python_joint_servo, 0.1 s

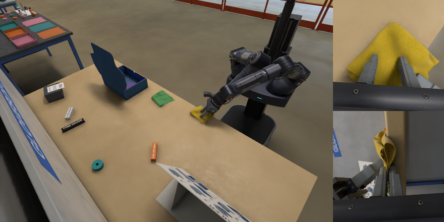R joints -47 81 -47 118 31 -75 116, 579 -148 802, 100 -9 1, 1 0 -100, 3. L joints -21 65 8 57 -7 40 -37, 640 -144 818, 27 -49 -83, -88 -48 0, 35. Torso joints 387. Base. Camera 1384 268 1675, -51 -50 -70, -65 76 -6
right.servo_j([-0.828, 1.414, -0.826, 2.066, 0.538, -1.313, 2.019])
right.gripper.move(0.003)
left.servo_j([-0.374, 1.136, 0.143, 0.989, -0.114, 0.693, -0.639])
left.gripper.move(0.035)
torso.move(0.387)
base.move(0.000, 0.000, 0.000)

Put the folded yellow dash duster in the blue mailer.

right.servo_j([-0.828, 1.402, -0.831, 2.065, 0.523, -1.292, 2.013])
right.gripper.move(0.005)
left.servo_j([-0.375, 1.139, 0.141, 0.988, -0.115, 0.695, -0.638])
left.gripper.move(0.036)
